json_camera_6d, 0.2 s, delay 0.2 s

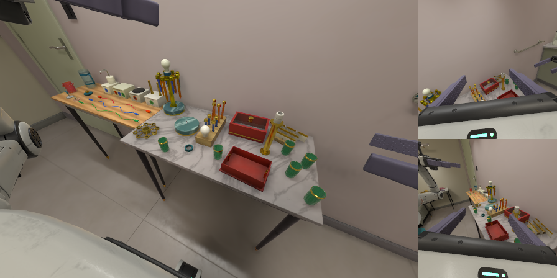R 270 19 218, -64 -33 69, 76 -21 61, 128. L -120 -205 223, 78 -20 59, 58 56 -59, 128. Base. Head 21 43. Camera 481, 0 -74 -68
{"right": {"position": [0.270, 0.019, 0.218], "rotation": [0.055, -0.918, -0.392, 0.763, -0.215, 0.610], "gripper": 0.128}, "left": {"position": [-0.120, -0.205, 0.223], "rotation": [0.213, -0.804, -0.556, 0.585, 0.560, -0.587], "gripper": 0.128}, "base": [0.000, 0.000, 0.000], "head": [0.359, 0.745]}

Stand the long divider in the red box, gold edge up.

{"right": {"position": [0.269, 0.019, 0.218], "rotation": [0.055, -0.918, -0.393, 0.764, -0.215, 0.609], "gripper": 0.128}, "left": {"position": [-0.120, -0.205, 0.224], "rotation": [0.213, -0.804, -0.556, 0.584, 0.560, -0.587], "gripper": 0.128}, "base": [0.043, 0.004, 0.213], "head": [0.359, 0.745]}
